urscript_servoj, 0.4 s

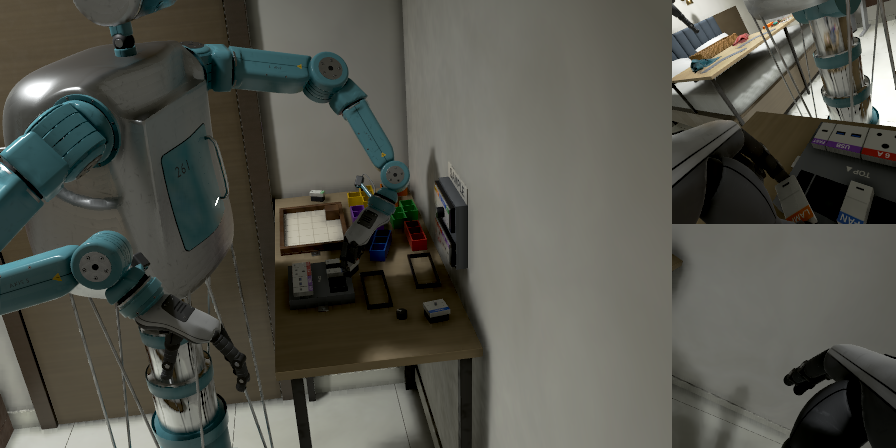R joints -47 46 40 144 47 -66 20, 276 -390 237, 0 0 -100, 100 0 0, 96, tips 15 -12 123, 21 106 124, 4 106 125. L joints 83 35 -134 71 -29 56 77, 356 235 77, -28 8 -96, 30 95 -1, 25, tips 16 -19 124, 15 -73 125, 6 -44 63. Torso joints 417. Base. Camera 683 -1116 841, -23 87 -43, 97 21 -8
servoj([-0.8217, 0.7968, 0.7010, 2.5075, 0.8274, -1.1463, 0.3445]) # right
rq_move(0) # right
set_thumb([0.015, -0.012, 0.123]) # right
set_index([0.021, 0.106, 0.124]) # right
set_middle([0.004, 0.106, 0.125]) # right
servoj([1.4403, 0.6033, -2.3458, 1.2316, -0.4980, 0.9804, 1.3416]) # left
rq_move(189) # left
set_thumb([0.016, -0.019, 0.124]) # left
set_index([0.015, -0.073, 0.125]) # left
set_middle([0.006, -0.044, 0.063]) # left
set_torso([0.417])
set_base([0.000, 0.000, 0.0000])

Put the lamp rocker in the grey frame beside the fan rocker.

servoj([-0.8226, 0.7957, 0.7013, 2.5069, 0.8272, -1.1450, 0.3432]) # right
servoj([1.3770, 0.5996, -2.1896, 1.3194, -0.9819, 1.2552, 1.1622]) # left
rq_move(230) # left
set_thumb([0.017, -0.039, 0.120]) # left
set_index([0.018, -0.054, 0.121]) # left
